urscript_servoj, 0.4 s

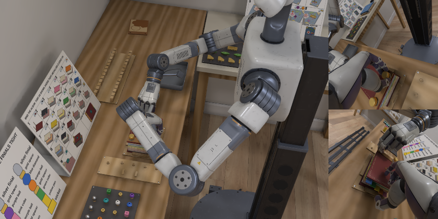R joints 37 36 -56 105 77 -58 -37, 449 -24 70, 1 18 -98, 9 98 18, 41, tips 15 8 117, 15 86 118, 6 43 74, -10 40 66, -21 39 60. L joints 37 35 -44 102 87 -97 -74, 416 124 91, 1 0 -100, 58 81 0, 17, tips 16 -30 124, 25 -62 125, 5 -62 125, -9 -41 58, -22 -41 53. Torso joints 736. Base. Camera 230 1342 1325, 9 -75 -66, -98 -17 6
servoj([0.6511, 0.6249, -0.9747, 1.8380, 1.3420, -1.0048, -0.6488]) # right
rq_move(145) # right
set_thumb([0.015, 0.008, 0.117]) # right
set_index([0.015, 0.086, 0.118]) # right
set_middle([0.006, 0.043, 0.074]) # right
set_ring([-0.010, 0.040, 0.066]) # right
set_little([-0.021, 0.039, 0.060]) # right
servoj([0.6456, 0.6079, -0.7604, 1.7880, 1.5191, -1.6888, -1.2952]) # left
rq_move(210) # left
set_thumb([0.016, -0.030, 0.124]) # left
set_index([0.025, -0.062, 0.125]) # left
set_middle([0.005, -0.062, 0.125]) # left
set_ring([-0.009, -0.041, 0.058]) # left
set_little([-0.022, -0.041, 0.053]) # left
set_torso([0.736])
set_base([0.000, 0.000, 0.0000])

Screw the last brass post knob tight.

rq_move(146) # right
set_thumb([0.015, 0.009, 0.118]) # right
servoj([0.3809, 0.7325, -0.5986, 2.0930, 1.1566, -1.3063, -0.4804]) # left
rq_move(181) # left
set_thumb([0.016, -0.025, 0.124]) # left
set_index([0.024, -0.069, 0.125]) # left
set_middle([0.006, -0.068, 0.125]) # left
set_ring([-0.009, -0.041, 0.063]) # left
set_little([-0.021, -0.038, 0.057]) # left
